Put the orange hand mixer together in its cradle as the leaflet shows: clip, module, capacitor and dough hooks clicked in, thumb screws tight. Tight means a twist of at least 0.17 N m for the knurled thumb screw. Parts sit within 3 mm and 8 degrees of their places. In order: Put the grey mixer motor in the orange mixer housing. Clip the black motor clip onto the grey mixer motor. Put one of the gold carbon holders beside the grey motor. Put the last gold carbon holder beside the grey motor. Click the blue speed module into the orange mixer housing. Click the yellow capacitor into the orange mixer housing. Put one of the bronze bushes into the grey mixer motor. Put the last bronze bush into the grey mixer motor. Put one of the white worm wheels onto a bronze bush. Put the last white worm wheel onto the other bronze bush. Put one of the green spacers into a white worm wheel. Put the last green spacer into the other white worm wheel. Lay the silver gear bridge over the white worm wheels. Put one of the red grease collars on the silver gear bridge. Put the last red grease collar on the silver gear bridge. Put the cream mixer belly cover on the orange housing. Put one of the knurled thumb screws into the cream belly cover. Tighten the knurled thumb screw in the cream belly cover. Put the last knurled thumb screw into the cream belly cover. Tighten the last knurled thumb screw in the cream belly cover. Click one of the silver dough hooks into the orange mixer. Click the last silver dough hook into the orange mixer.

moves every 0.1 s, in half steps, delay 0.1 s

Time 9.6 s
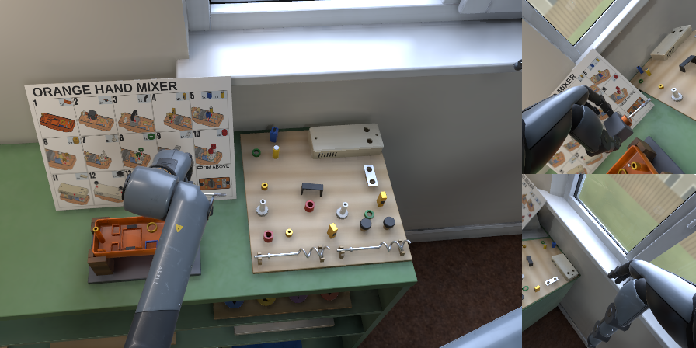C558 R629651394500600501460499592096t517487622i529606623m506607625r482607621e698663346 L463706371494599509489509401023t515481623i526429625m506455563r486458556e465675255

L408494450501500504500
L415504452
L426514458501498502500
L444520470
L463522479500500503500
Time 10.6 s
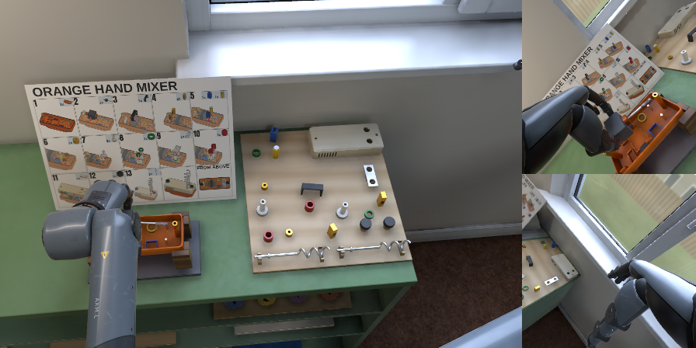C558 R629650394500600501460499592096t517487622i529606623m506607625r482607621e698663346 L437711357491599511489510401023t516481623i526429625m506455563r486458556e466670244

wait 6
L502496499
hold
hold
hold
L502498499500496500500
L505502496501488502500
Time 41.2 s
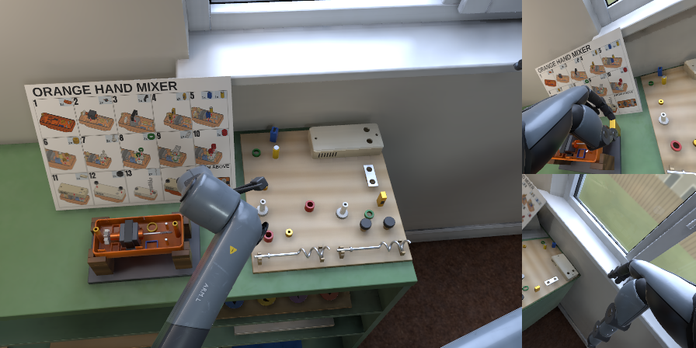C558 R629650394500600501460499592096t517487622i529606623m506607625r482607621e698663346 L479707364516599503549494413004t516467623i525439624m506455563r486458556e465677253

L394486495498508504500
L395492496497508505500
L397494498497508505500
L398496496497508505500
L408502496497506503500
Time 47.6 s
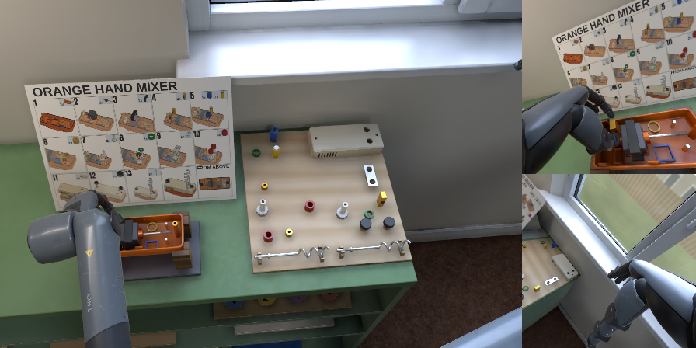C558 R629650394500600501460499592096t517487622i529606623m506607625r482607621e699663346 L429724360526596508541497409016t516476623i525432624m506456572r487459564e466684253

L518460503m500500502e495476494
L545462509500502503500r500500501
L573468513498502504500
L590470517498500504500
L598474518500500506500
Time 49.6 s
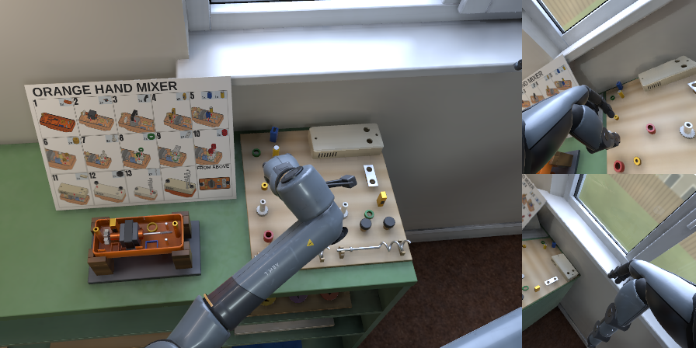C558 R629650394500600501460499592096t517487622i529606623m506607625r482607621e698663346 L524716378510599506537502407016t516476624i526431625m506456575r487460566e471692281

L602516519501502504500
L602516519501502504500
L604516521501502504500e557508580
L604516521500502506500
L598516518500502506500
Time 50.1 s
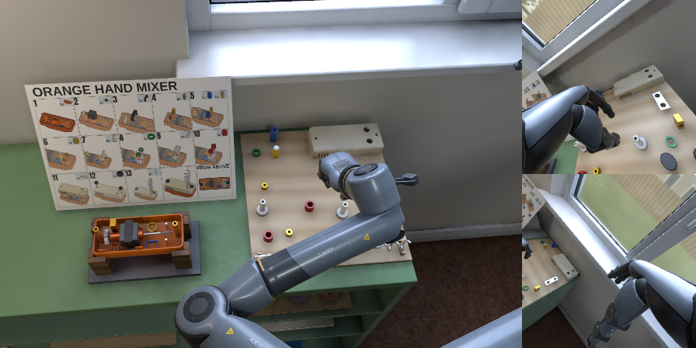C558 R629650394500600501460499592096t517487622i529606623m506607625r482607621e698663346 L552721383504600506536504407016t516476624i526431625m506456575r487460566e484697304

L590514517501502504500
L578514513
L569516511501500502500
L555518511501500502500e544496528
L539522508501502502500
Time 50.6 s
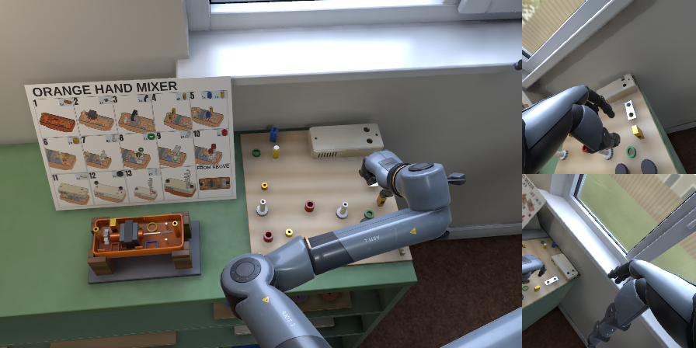C558 R629650394500600501460499592096t517487622i529606623m506607625r482607621e698663346 L574725387501600506535505407016t516476624i526431625m506456575r487460566e501699319

L525518504501502502500
hold
hold
hold
hold
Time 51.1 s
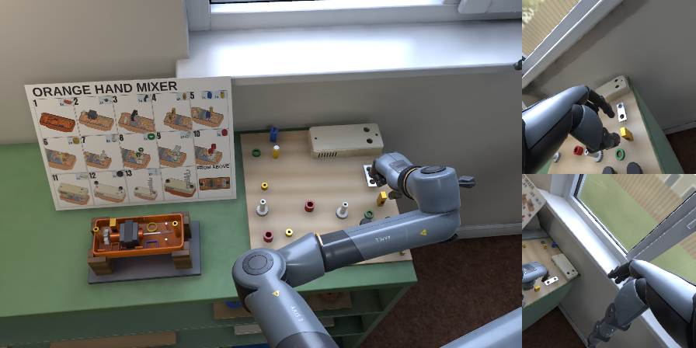C558 R629650394500600501460499592096t517487622i529606623m506607625r482607621e698663346 L578728388500600506535506406016t516476624i526431625m506456575r487460566e506698321

hold
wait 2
L500518500
L500534503
L500538503
L500534503
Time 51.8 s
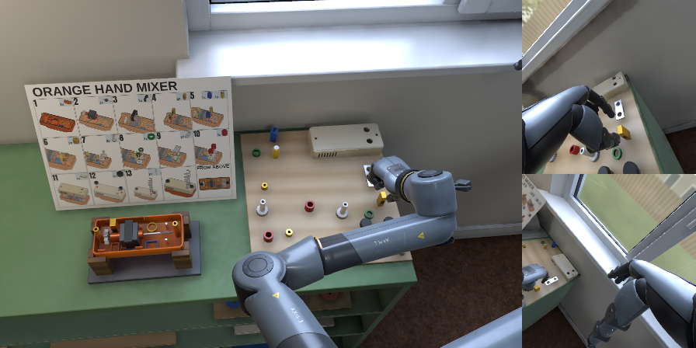C558 R629650394500600501460499592096t517487622i529606623m506607625r482607621e698663346 L578732388500600506535506406016t516476624i526431625m506456575r487460566e506700320

L500530500
L500526500
L500516500
hold
hold
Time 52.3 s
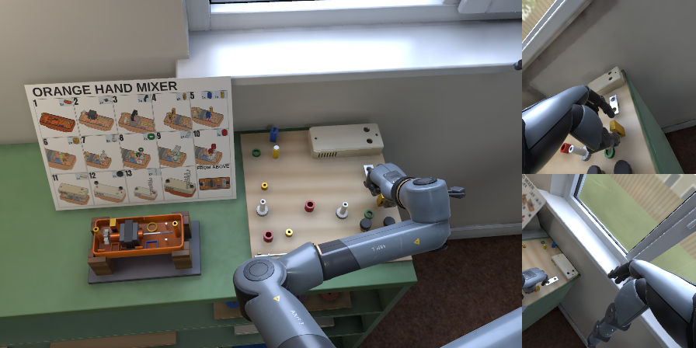C558 R629650394500600501460499592096t517487622i529606623m506607625r482607621e698663346 L578739388500600506535506406016t516476624i526431625m506456575r487460566e506703319

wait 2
Lt500493500i499507500
Lt500489500
Lt500494500i499508500
Lt500494499i499507499
Lt501497499i500505498
Lt501492498i499508497m500500498r500500498
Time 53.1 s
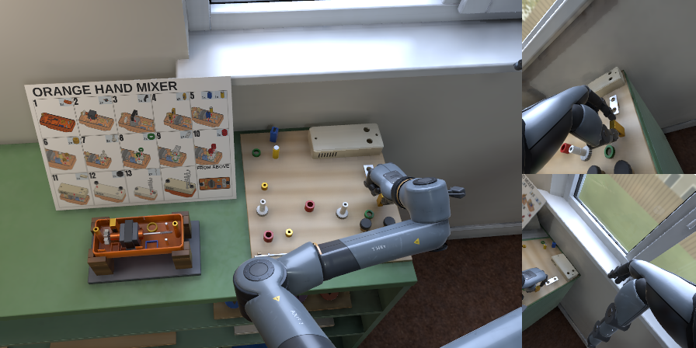C558 R629650394500600501460499592096t517487622i529606623m506607625r482607621e698663346 L578739388500600506535506406005t516469624i525439626m506456575r487460566e506703319

Lt502488496i499511496m500500497r500500497
Lt502487496i499511496m500500497
L499490498i499512496m500500497r500500497
L499472498m500500497r500500497
L495454497498502501500m500500497e492478509
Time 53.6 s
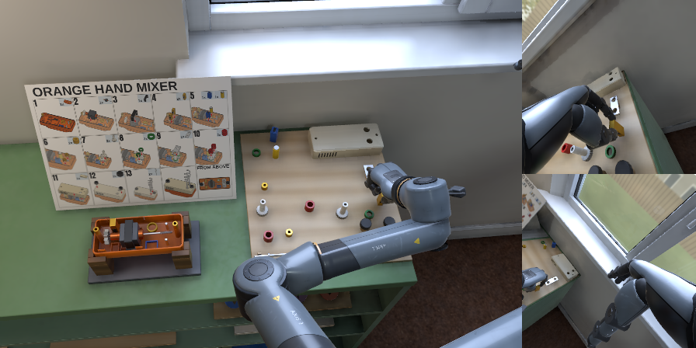C558 R629650394500600501460499592096t517487622i529606623m506607625r482607621e698663346 L578737388500600506535506406003t515467623i525440625m506456571r487460563e506702319

L485446495m500500497r500500497
L469446492500500503500
L454456487m500500497r500499497
L436464482503500503500
L418468476503500503500m500500497r500499498
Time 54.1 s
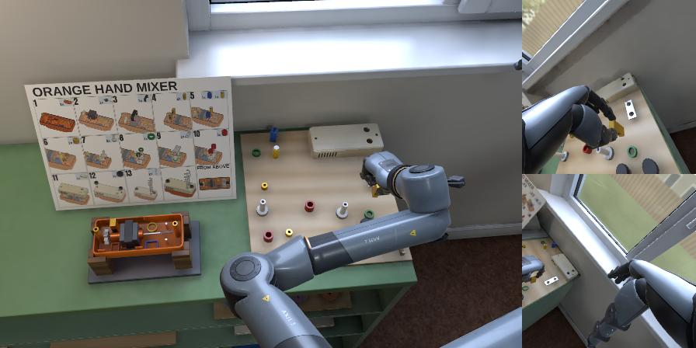C558 R629650394500600501460499592096t517487622i529606623m506607625r482607621e698663346 L570725386498600506534507406003t515467623i525440625m506456566r487459558e501698319

L407468476501500504500e429484450
L402468474e430478445
L404466473501500504500t504488497m500499499r500498499e435480438
L407468473501500504500e442480434
L405468474501500504500e445478428
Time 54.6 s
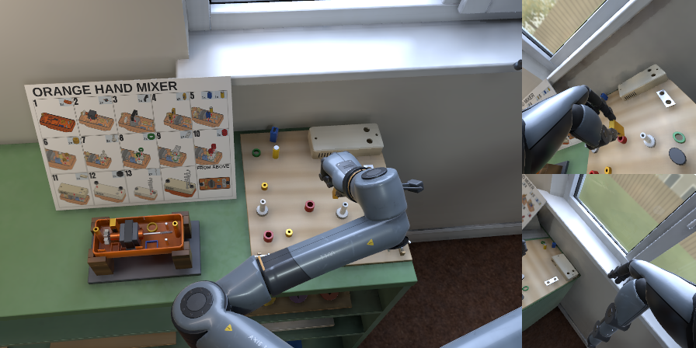C558 R629650394500600501460499591096t517487622i529606623m506607625r482607621e698663346 L545716380495600509533510406003t516467623i525440625m506455564r486457556e483694304

L402468474501500504500e450474425
L402472474501498504500e453472419
L402474474501498504500
L403476471501500504500
L403478471501500504500
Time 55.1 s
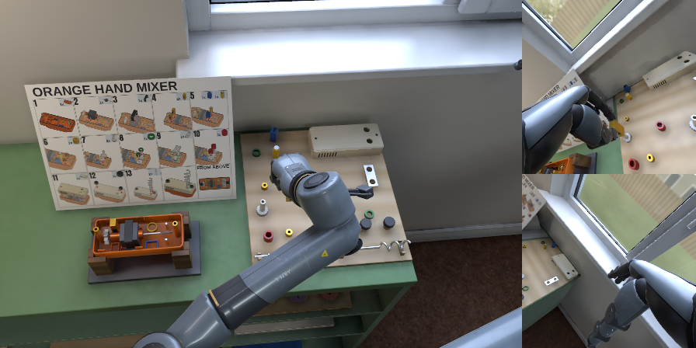C558 R629650394500600501460499591096t517487622i529606623m506607625r482607621e698663346 L518708373492599510533512407004t516467623i525440625m506455563r486457556e470687283

L401480472501500504500
L400484474501500504500
L401486472501500504500e493444407
L401488472503500503500
L401490472503500503500
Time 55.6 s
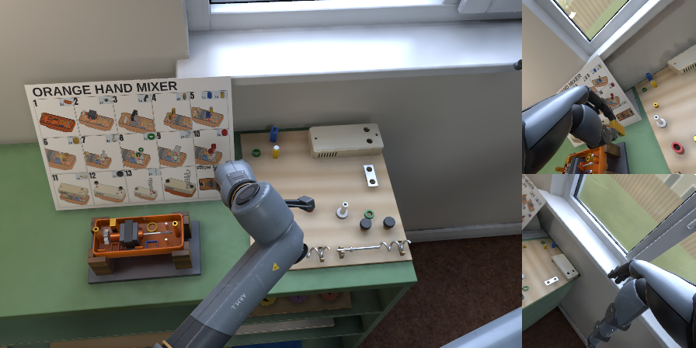C558 R629650394500600501460499591096t517487622i529606623m506607625r482607621e698663346 L491703365488599512532515407004t516467623i525440625m506455563r486457556e465676258

L398494472503498503500
L397498474503498503500
L400500474501500504500
L400500474501500504500
L401498472503500503500e549378486
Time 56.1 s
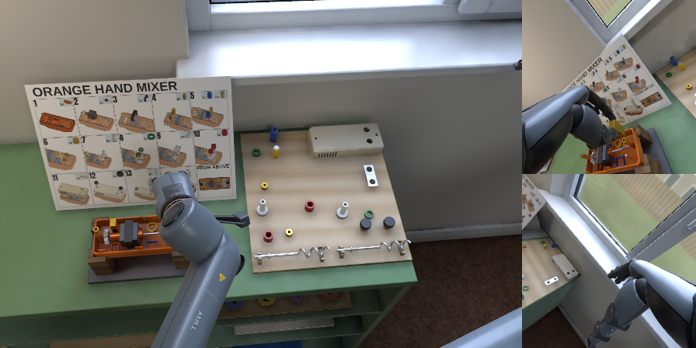C558 R629650394500600501460499591096t517487622i529606623m506607625r482607621e698663346 L464703358486598514532518407004t516467623i525440625m506455563r486457556e469655239

L405498474503500503500e540412497
L407498476504500505500
L416510478
L429520480501500502500
L446532484501500502500
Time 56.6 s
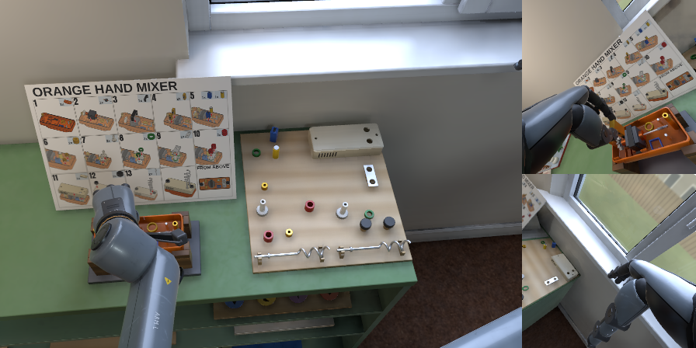C558 R629650394500600501460499592096t517487622i529606623m506607625r482607621e698663346 L440704352483597516532521407004t516467623i525440625m506455563r486457556e477637237

L461544489503500503500
L476550494
L487548498
L496532501
L500514500
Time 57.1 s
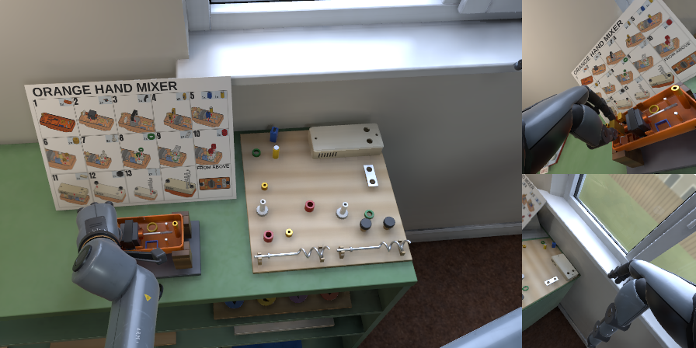C558 R629650394500600501460499592096t517487622i529606623m506607625r482607621e698663346 L432715350482597517531522408004t516467623i525440625m506455563r486457556e473645237

hold
hold
hold
hold
hold
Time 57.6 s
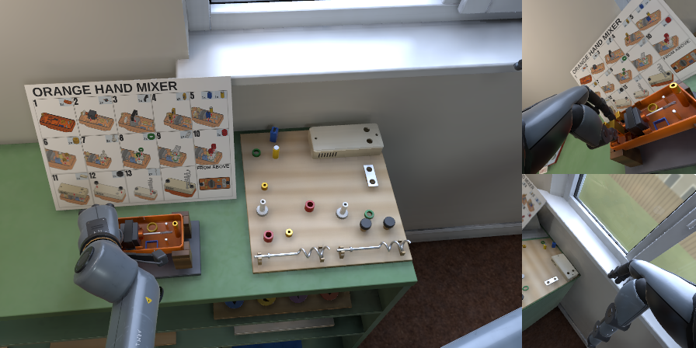C558 R629650394500600501460499592096t517487622i529606623m506607625r482607621e698663346 L432716350482597517531522408004t516467623i525440625m506455563r486457556e473647237

hold
hold
L499502498501496502500
L499504496503490500500
L502508493503488500500
L503510495503492500500
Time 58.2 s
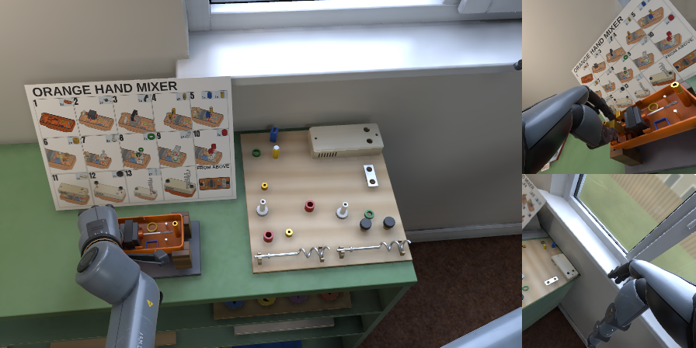C558 R629650394500600501460499592096t517487622i529606623m506607625r482607621e698663346 L432717349481597517534523409004t516467623i525440625m506455563r486457556e473647237

L503510497501496502500
L500512500
L500510500
L500506500
L500504500
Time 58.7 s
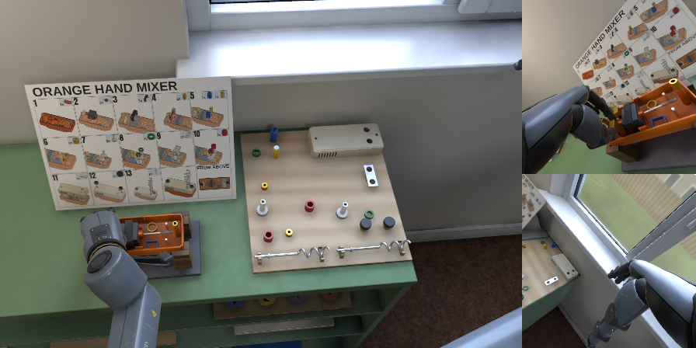C558 R629650394500600501460499592096t517487622i529606623m506607625r482607621e698663346 L432720348480596517538524411004t516467623i525440625m506455563r486457556e473648236

hold
L502502499
L503502497
L505502496
L505500496
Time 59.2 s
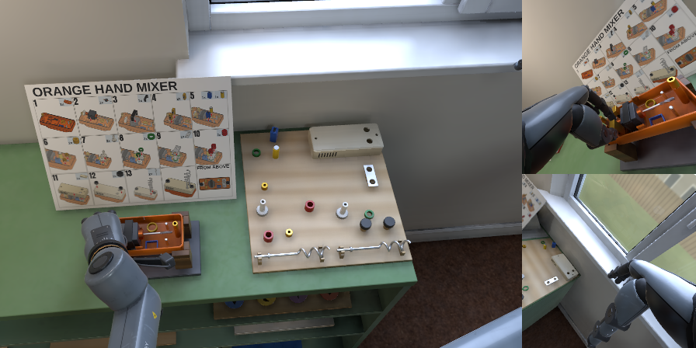C558 R629650394500600501460499592096t517487622i529606623m506607625r482607621e698663346 L432721348479596517538524411004t516467623i525440625m506455563r486457556e472648236

L503500497
L502500499500500497500
L496500501498498494500
L491500502495498491500
L493502504492500488500
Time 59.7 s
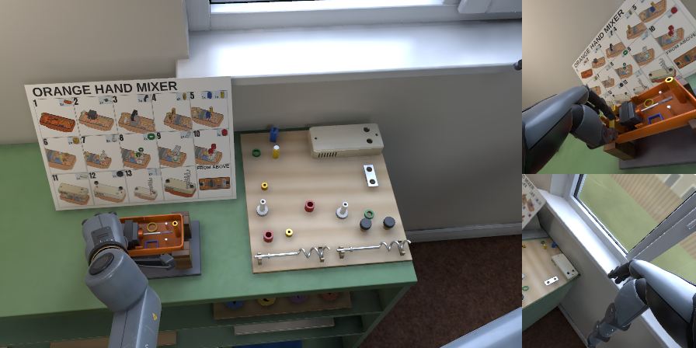C558 R629650394500600501460499592096t517487622i529606623m506607625r482607621e698663346 L433721348481597517539523411004t516467623i525439625m506455563r486457556e473648236

L493502504490500485500
L491502505490500482500
L491502505491500484500
L493504504492500488500
L497504503
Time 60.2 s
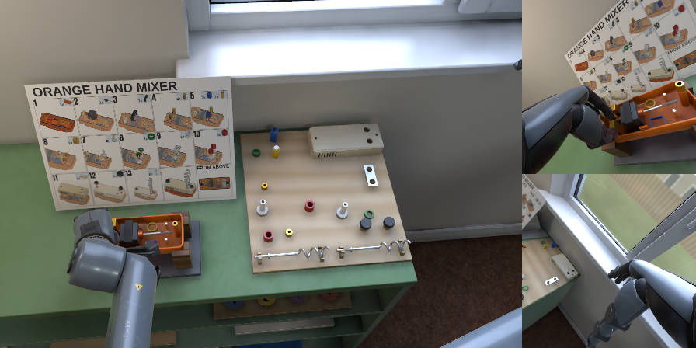C558 R629650394500600501460499592096t517487622i529606623m506607625r482607621e698663346 L431722349495599509541510410004t516467623i525439625m506455563r486457556e469656238

L498504501499500498500
L500504500
L500504500
hold
hold
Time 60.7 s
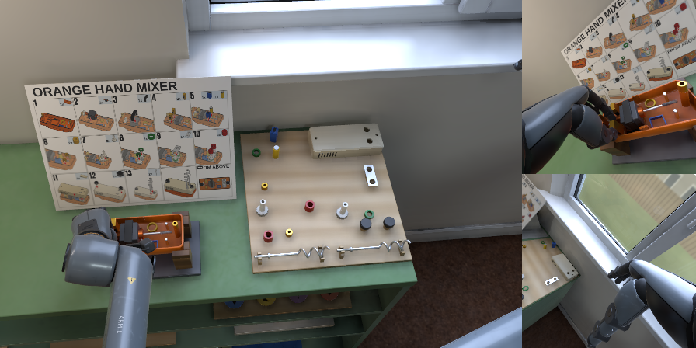C558 R629650394500600501460499592096t517487622i529606623m506607625r482607621e698663346 L431723349498600507541507409004t516467623i525439625m506455563r486457556e469659239

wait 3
Lt501494498i499506498
Lt501500500i500501500
Lt500501500i500499500
Lt500501500i500498500
Lt500502500i500498500
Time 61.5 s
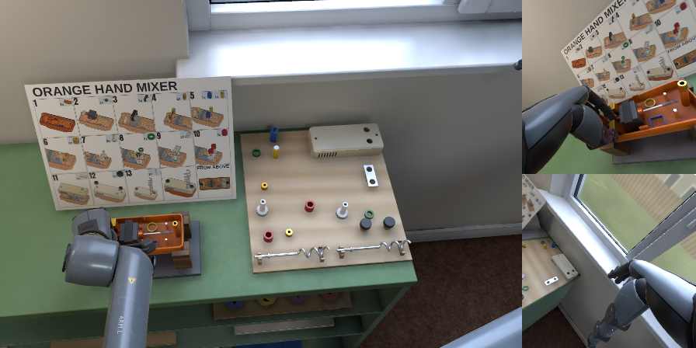C558 R629650394500600501460499592096t517487622i529606623m506607625r482607621e698663346 L430723349498600507541508409006t516469624i525438625m506455563r486457556e469659239

Lt500503500i500497500
Lt500505500i500496500m500501504r500502504
Lt501504500m500500506r500501505
Lt501502500m500500506r500501505
Lm500500506r500501505
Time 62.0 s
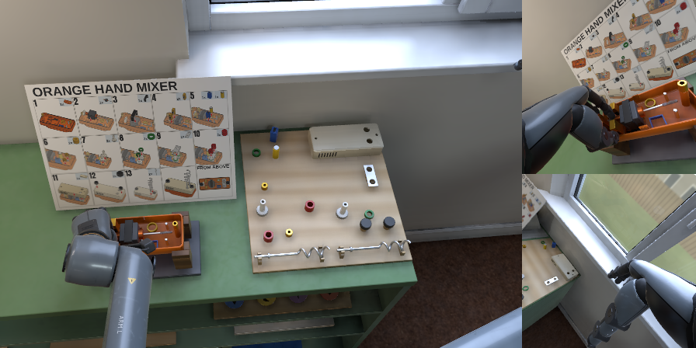C558 R629650394500600501460499592096t517487622i529606623m506607625r482607621e698663346 L430723349498600507541508409013t516474624i525434625m506456567r487458559e469659239

L500490500m500500505r500501505
L500472500m500501504r500501504
L507456505500496497500
L516448510502492496500m500500501
L533454519502488493500r500500501
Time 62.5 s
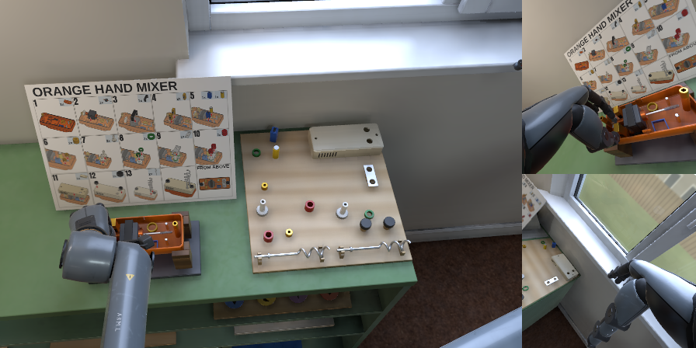C558 R629650394500600501460499592096t517487622i529606623m506607625r482607621e698663346 L431718350498600507543507410013t517474624i525433625m506456574r487459566e469657239

L546472528502486493500
L561488539503484492500
L576498547504482489500
L585502551505480488500
L587502554506480489500
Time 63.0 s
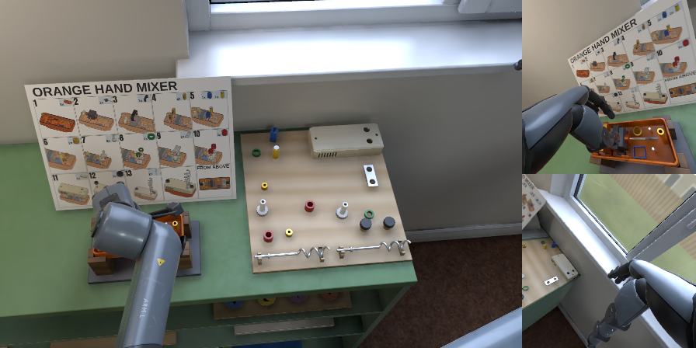C558 R629650394500600501460499592096t517487622i529606623m506607625r482607621e698663346 L445711358505599510555506417013t517474624i525433625m506456575r487459567e467662242

L589502555506480489500
L587504554506480489500
L589504555506480489500
L587502554506480489500
L589504555506480489500
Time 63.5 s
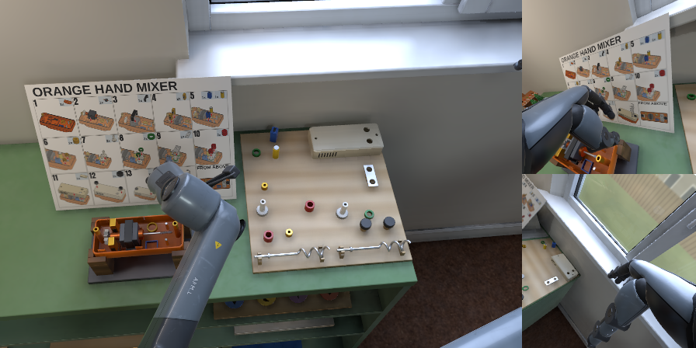C558 R629650394500600501460499592096t517487622i529606623m506607625r482607621e698663346 L469712373512598517570503429013t517474624i525433625m506456575r487459567e465678257

L589506555508480491500
L586508558508480491500e521538588
L583510558508480491500e527530588
L581514562508480491500e535532589
L578518564508480491500e543530588
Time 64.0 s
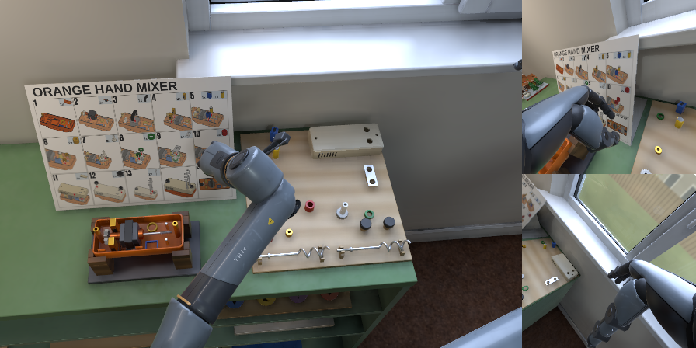C558 R629650394500600501460499592096t517487622i529606623m506607625r482607621e698663346 L493713389517595526583500444013t517474624i525433625m506456575r487459567e470690280

L574524568509480489500e549530582
L568530571509480489500e553526578
L558538575509480492500e556522573
L546544577509480492500e560520565
L534542574509482492500e557514556
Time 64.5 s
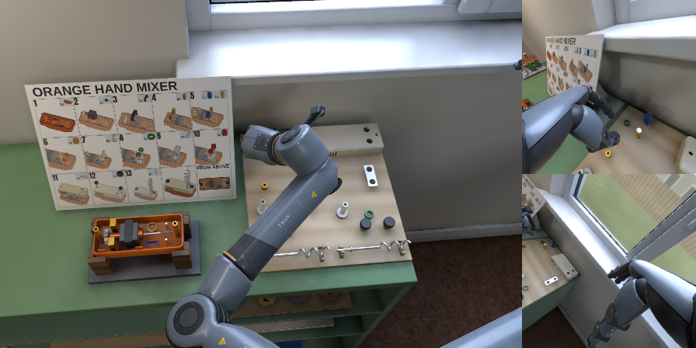C558 R629650394500600501460499592096t517487622i529606623m506607625r482607621e698663346 L512720408520591536592496461013t517474624i525433625m506456575r487459567e483697302

L521536567510484494500e551510546
L509528561509486495500e544502541
L499520562507486496500e542494538
L491512556506490495500
L486506544505494496500
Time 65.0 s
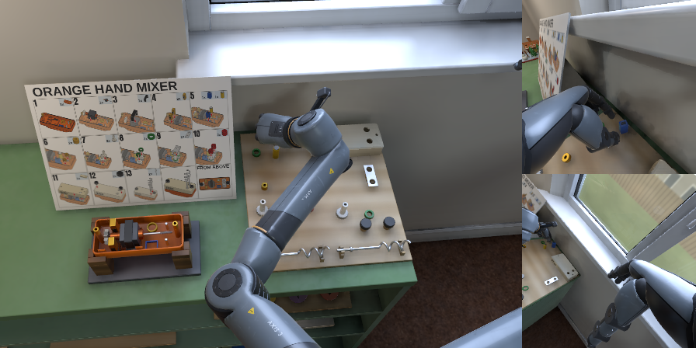C558 R629650394500600501460499592096t517487622i529606623m506607625r482607621e698663346 L517729426518588545596493475013t517474624i525433625m506456575r487459567e497698316

L485500529
hold
hold
L497500500
hold
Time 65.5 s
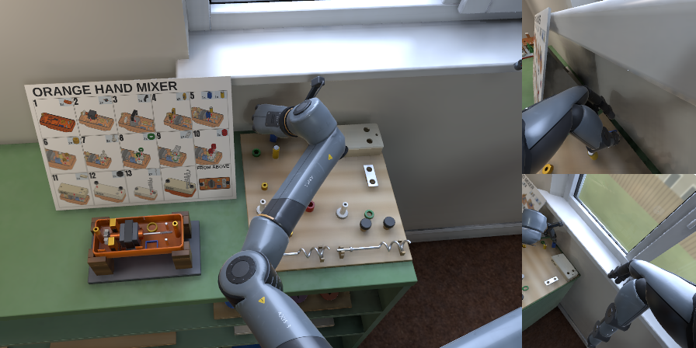C558 R629650394500600501460499592096t517487622i529606623m506607625r482607621e698663346 L515730433519586547597492477013t517474624i525433625m506456575r487459567e501697319

L500500500500498500500
hold
hold
hold
L499516498t500502500i500498500
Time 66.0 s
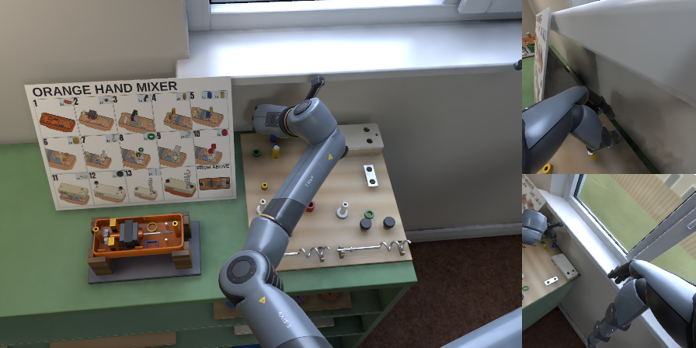C558 R629650394500600501460499592096t517487622i529606623m506607625r482607621e698663346 L515730433518586547597492478013t517474624i525433625m506456575r487459567e501697319

L499534498
L502538499
L502534499
L500530500
L500524500
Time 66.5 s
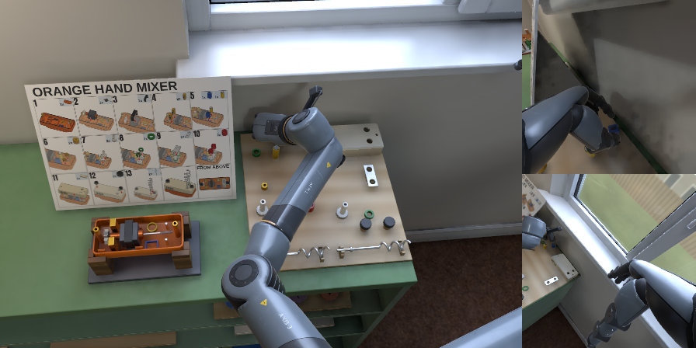C558 R629650394500600501460499592096t517487622i529606623m506607625r482607621e698663346 L515738433518586547597492478016t517476624i525431625m506456575r487459567e502700319

L499514498
L499506498
hold
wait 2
Lt500493500i499507500
Lt500488500i499512500
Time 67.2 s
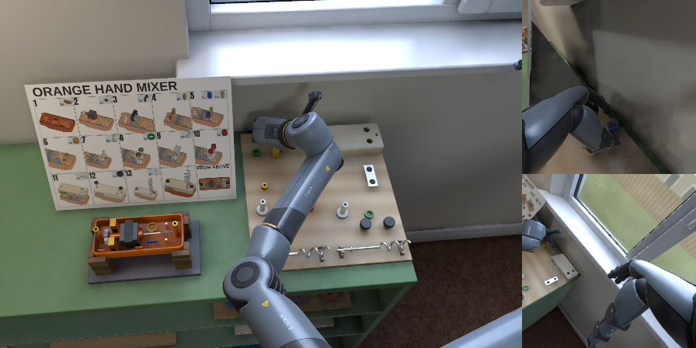C558 R629650394500600501460499592096t517487622i529606623m506607625r482607621e698663346 L515741433518586547597492478016t517476624i525431625m506456575r487459567e503701318

Lt501493499i500507498r500500499
Lt501499500i500503500r500501500
Lt501495499i499508498
Lt501484495i498517494m500500497r500500498
Lt502475491i498525489r500500497
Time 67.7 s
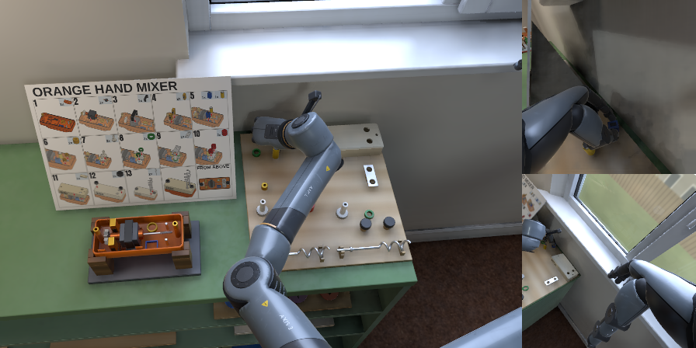C558 R629650394500600501460499592096t517487622i529606623m506607625r482607621e698663346 L515741433518586547597492478004t517469624i525441625m506456575r487460567e503701318

Lt504474489i498524488m500500497r500500497
L506492495t506475490i498524488m500500497r500500497
L518480487m500500497r500500497
L526466478500504500500t509477491m500500497r500500497e481492490
L525456470500512500500i498524488m500500497r500500497
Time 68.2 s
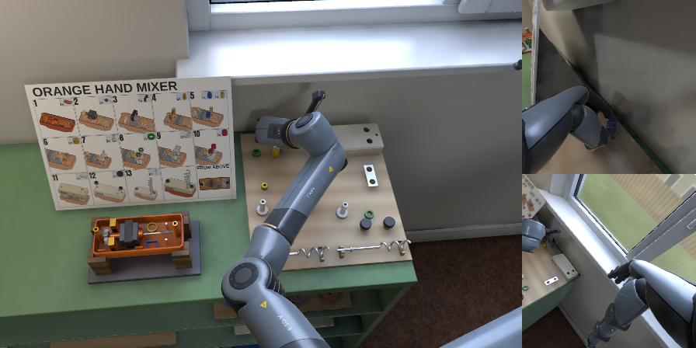C558 R629650394500600501460499592096t517487622i529606623m506607625r482607621e698663346 L518738431518586547597491478000t512465622i524443625m506456569r487460562e502701318

L516448467500516500500
L504444465500516500500t510476491m500500497r500499497
L487436464500516500500
L470428460498520501500
L458424455497522500500t509477491m500499498r500499499e440472457
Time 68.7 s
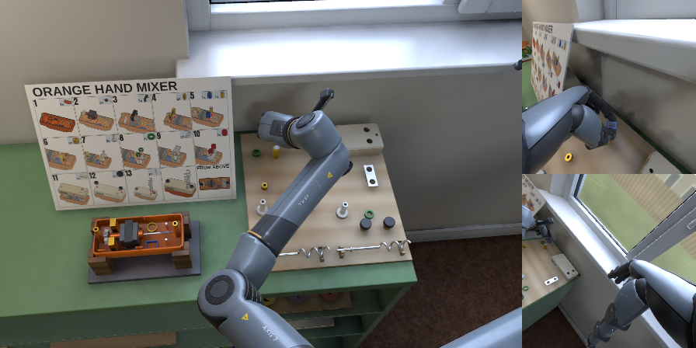C558 R629650394500600501460499592096t517487622i529606623m506607625r482607621e698663346 L519723422525586545593492464000t513466623i524443625m506456565r487459557e493699312

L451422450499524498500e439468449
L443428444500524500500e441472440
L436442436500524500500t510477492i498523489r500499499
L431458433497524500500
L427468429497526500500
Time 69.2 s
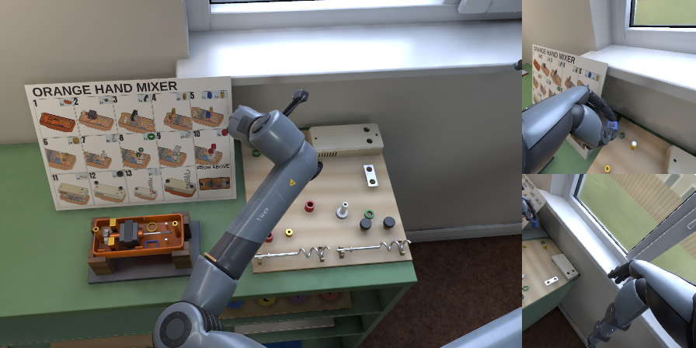C558 R629650394500600501460499591096t517487622i529606623m506607625r482607621e698663346 L504705407533586538583492445001t514466623i524442625m506455563r486458556e477693297

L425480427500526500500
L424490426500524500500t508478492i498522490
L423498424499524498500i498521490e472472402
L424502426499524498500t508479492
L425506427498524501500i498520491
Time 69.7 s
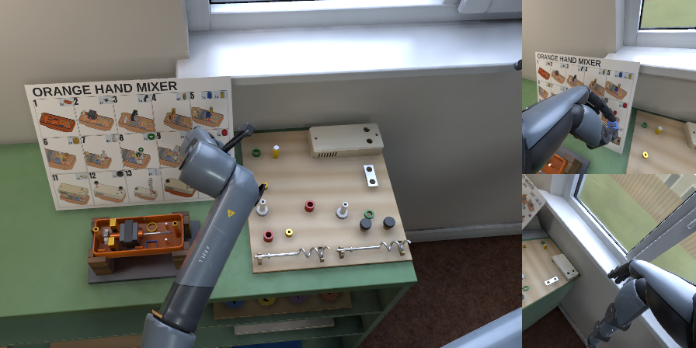C558 R629650394500600501460499591096t517487622i529606623m506607625r482607621e698663346 L484701387541586529568492427002t516467623i524442625m506455563r486457556e467688271

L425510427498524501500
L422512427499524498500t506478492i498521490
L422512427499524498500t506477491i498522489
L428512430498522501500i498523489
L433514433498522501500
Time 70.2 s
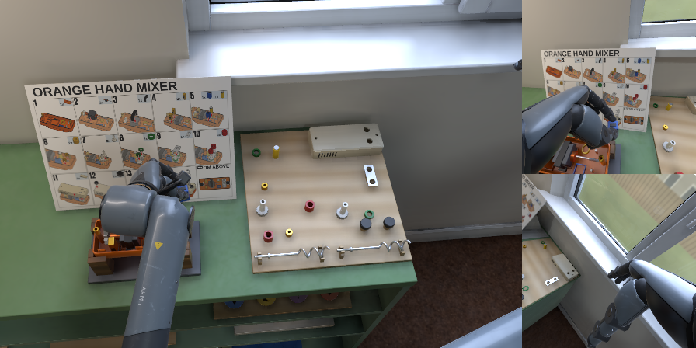C558 R629650394500600501460499592096t517487622i529606623m506607625r482607621e698663346 L464704367547586520551492414002t516467623i524442625m506455563r486457556e466681249

L441518442497520500500t507475490i498524489
L451526453499518498500
L463538464500516500500
L472550474498514501500t506477491i498523489
L483552483498512501500
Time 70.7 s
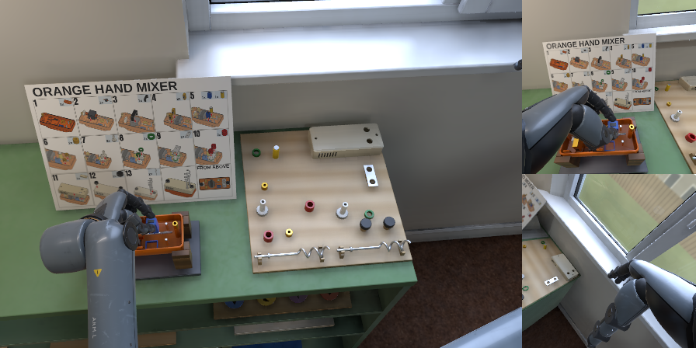C558 R629650394500600501460499592096t517487622i529606623m506607625r482607621e698663346 L450711353549586512536492407002t516467623i524442625m506455563r486457556e468682242

L491548492498508501500t506479492i498522490
L497534497498504501500
L500514500
Li498521491
hold
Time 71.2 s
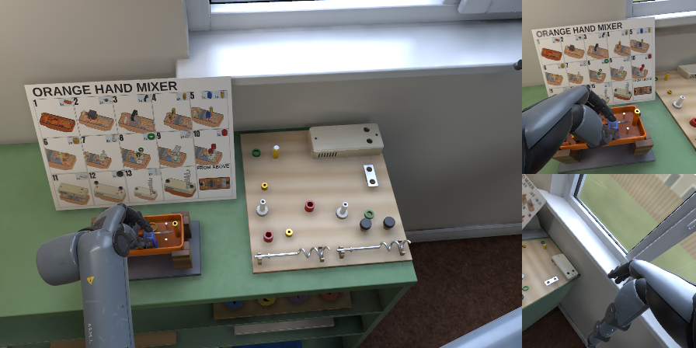C558 R629650394500600501460499592096t517487622i529606623m506607625r482607621e698663346 L448720352549587508531491405002t516467623i524442625m506455563r486457556e468687243

Lt506480493i498520491
hold
Lt506481493
Li499519491
hold
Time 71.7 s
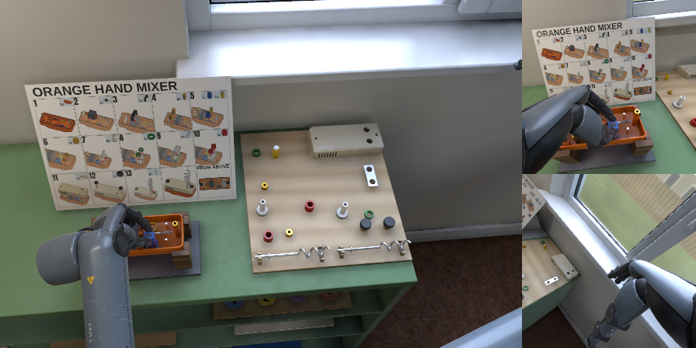C558 R629650394500600501460499592096t517487622i529606623m506607625r482607621e698663346 L448720352549587508531491405002t517467623i524442625m506455563r486457556e468686243

Lt506478492i499520490
Lt506475491i498524489
L500502500500498497500t506474490i498525488
L499506498500492497500
L499508496499490498500
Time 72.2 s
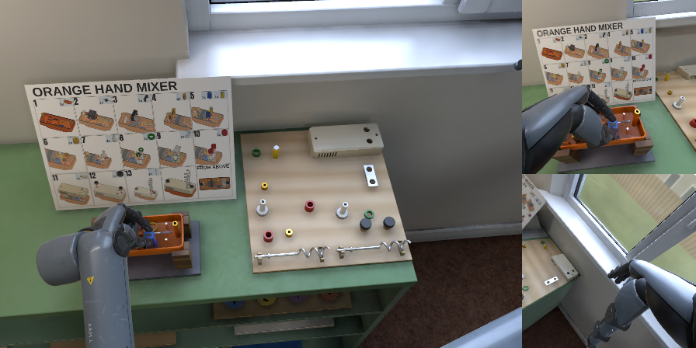C558 R629650394500600501460499592096t517487622i529606623m506607625r482607621e698663346 L448721352550586509532491406002t516467623i524442625m506455563r486457556e468687243

L500504497500494500500
L500504500
L500508500
L500510500
L500510500t506476490i498524488
